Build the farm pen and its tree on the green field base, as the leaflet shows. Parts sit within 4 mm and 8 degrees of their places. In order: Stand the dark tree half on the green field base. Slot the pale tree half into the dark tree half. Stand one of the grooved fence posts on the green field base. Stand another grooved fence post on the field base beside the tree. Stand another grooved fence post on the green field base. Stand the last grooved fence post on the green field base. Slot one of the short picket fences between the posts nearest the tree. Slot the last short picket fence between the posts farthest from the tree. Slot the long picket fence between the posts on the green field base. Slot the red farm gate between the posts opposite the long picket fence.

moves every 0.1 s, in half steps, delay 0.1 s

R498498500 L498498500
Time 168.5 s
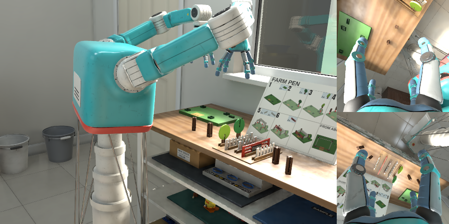C516 R561547557500600501462500593126t500427623i572500623m500572623r428500623e542507488 L534550636500600500538500407126t500573623i573500623m500427623r427500623e489509690

B496500499
B485500495
B470500490
R489492495 B457500486
B448500483
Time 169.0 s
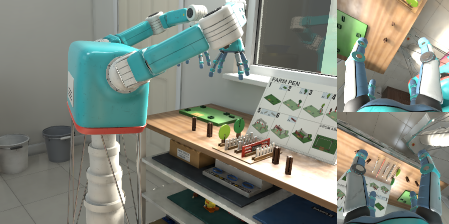C516 R550547551500600500464500593126t500427623i572500623m500572623r428500623e529506482 L524550630499600500536500407126t500573623i573500623m500427623r427500623e480509685

L498496498 B443500480
B443500479
R500498498 B445499478
B453499479
B465499480
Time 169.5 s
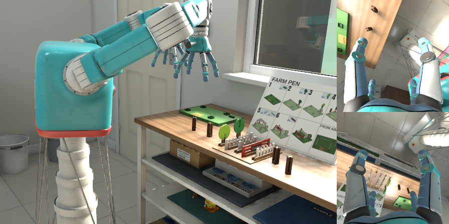C516 R520546536501600501468500595126t500427623i572500623m500572623r428500623e497507469 L498549616500600500531500405126t500573623i573500623m500427623r427500623e458509674

B479498483
hold
R504500504
hold
hold
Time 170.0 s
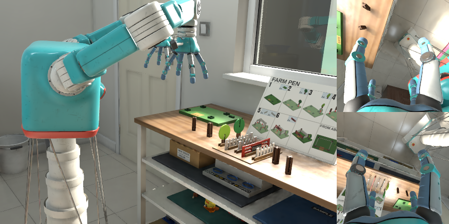C516 R515547532500600500471500596126t500427623i572500623m500572623r428500623e489507465 L496550612499600500529500404126t500573623i573500623m500427623r427500623e456509671

hold
hold
hold
hold
hold
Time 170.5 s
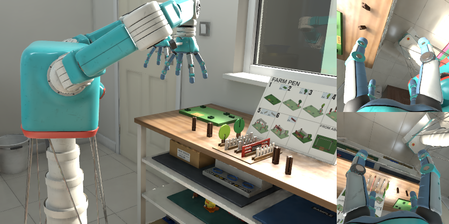C516 R515546532500600500471500596126t500427623i572500623m500572623r428500623e489507465 L495550612499600500529500404126t500573623i573500623m500427623r427500623e456509670

B500500497
B500500488
B500500474
R496496496 B499499460
B498498448
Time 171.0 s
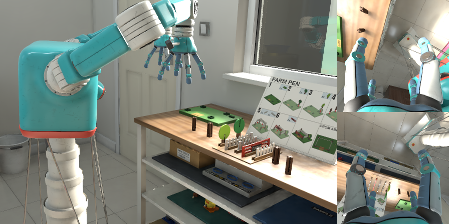C516 R512546526500600500476500597126t500427623i572500623m500572623r428500623e485507462 L497550608500600500524500403126t500573623i573500623m500427623r427500623e459509669

L500498498 B498496438
R500498498 B498495430
B497493426
R498498498 L500498498 B498490426
B499488427
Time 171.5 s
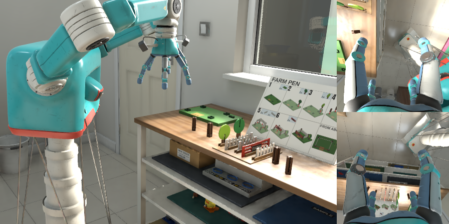C516 R495546501501600500502500600126t500427623i572500623m500572623r428500623e450507445 L502550584500600500498500400126t500573623i573500623m500427623r427500623e482509651

B500486435
B500484446
L498496502 B500481461
R502498502 B499479475
L500498502 B499478488
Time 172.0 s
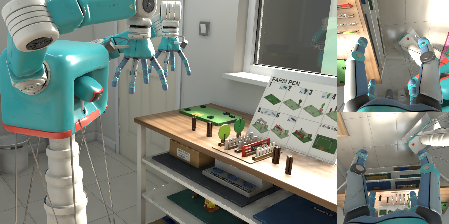C516 R482547486500600500520499598126t500427623i572500623m500572623r428500623e427507440 L503550566500600501480501402126t500573623i573500623m500427623r427500623e496509637

hold
R496496502
hold
hold
hold
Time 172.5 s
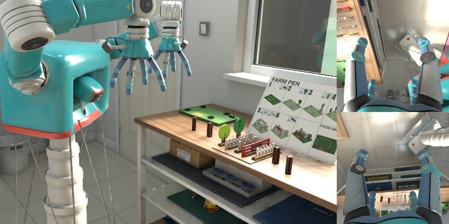C516 R481547486500600500521500598126t500427623i572500623m500572623r428500623e426507440 L503550566500600500479500402126t500573623i573500623m500427623r427500623e497509636

hold
B502500500
B510500498
B523500494
B536500496
